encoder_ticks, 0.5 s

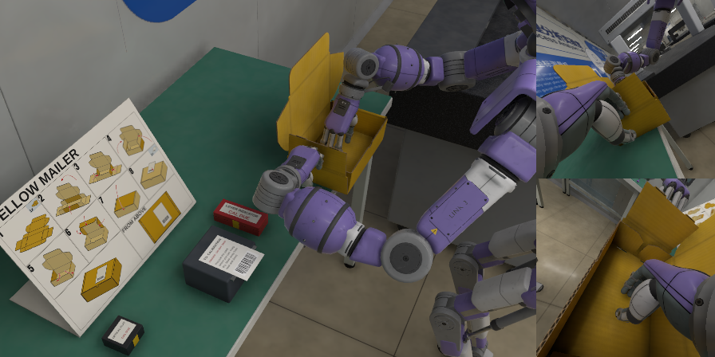R joints 70 19 -46 94 58 -85 -32, 484 -7 821, -2 -15 -99, 15 98 -15, 32, tips 15 24 124, 21 69 126, 4 71 126, -13 71 122. L joints 52 40 -11 82 110 -88 -78, 479 197 884, 4 -53 -84, -4 84 -53, 32, tips 15 -23 124, 21 -70 126, 4 -69 125, -12 -70 121. Torso joints 406. Base. Camera 89 1122 1821, 35 -63 -69, -88 -48 -1
2841,2267,1522,3113,2713,1084,1687,32,15,24,124,21,69,126,4,71,126,-13,71,122,2645,2502,1920,2983,3302,1052,1166,32,15,-23,124,21,-70,126,4,-69,125,-12,-70,121,406,0,0,2048

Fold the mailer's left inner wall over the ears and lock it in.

2837,2265,1513,3101,2704,1087,1684,42,15,24,125,21,87,127,4,72,127,-13,71,122,2674,2436,1881,3000,3282,1077,1198,33,15,-23,124,21,-70,125,4,-72,126,-12,-70,121,406,0,0,2048
